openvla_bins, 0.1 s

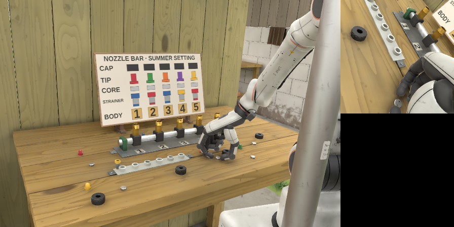R 175 171 1094, 1 96 27, -94 -8 33, 11, tips 24 44 155, 25 90 156, 8 62 105, -14 57 94, -30 56 85. Base. Camera 467, 5 -96 -29

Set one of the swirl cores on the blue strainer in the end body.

128 126 128 128 128 128 7 128 128 128 128 128 128 128 128 128 128 128 128 128 128 128 128 128 128
